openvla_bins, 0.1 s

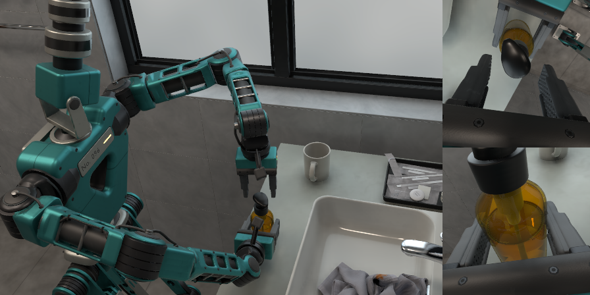R 112 204 1371, 29 -39 87, 96 8 -28, 64. L 96 108 1281, 11 78 61, -99 1 17, 58. Camera 1063, -11 -78 -61

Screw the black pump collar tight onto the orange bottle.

128 128 128 128 128 128 144 128 128 127 124 101 107 156
